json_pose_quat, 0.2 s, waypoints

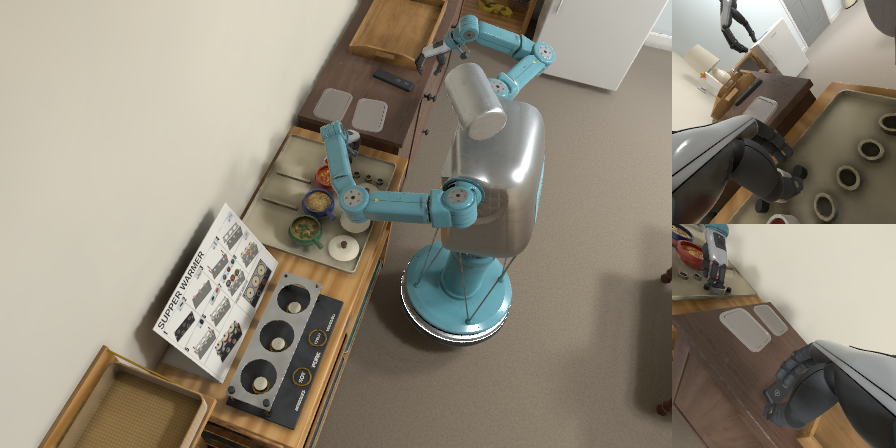R 355 -438 178, 0 0 -100, 99 16 0, 37, tips 15 21 124, 24 73 125, 7 73 125. L 529 -51 49, -1 0 -100, 17 99 0, 32, tips 15 -24 124, 24 -70 126, 6 -71 126. Base. Camera 165 1256 1579, 17 -54 -82, -94 -33 3
{"right": {"position": [0.355, -0.438, 0.178], "rotation": [0.001, 0.646, 0.763, 0.000], "gripper": 0.037, "thumb": [0.015, 0.021, 0.124], "index": [0.024, 0.073, 0.125], "middle": [0.007, 0.073, 0.125]}, "left": {"position": [0.529, -0.051, 0.049], "rotation": [0.003, -0.086, -0.996, 0.000], "gripper": 0.032, "thumb": [0.015, -0.024, 0.124], "index": [0.024, -0.070, 0.126], "middle": [0.006, -0.071, 0.126]}, "base": [0.000, 0.000, 0.000]}

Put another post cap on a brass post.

{"right": {"rotation": [0.001, 0.644, 0.765, 0.001], "thumb": [0.015, 0.020, 0.124]}, "left": {"position": [0.529, -0.051, 0.033], "gripper": 0.022, "thumb": [0.015, -0.027, 0.124], "index": [0.024, -0.063, 0.126], "middle": [0.006, -0.065, 0.126]}, "base": [0.000, -0.001, 0.001]}
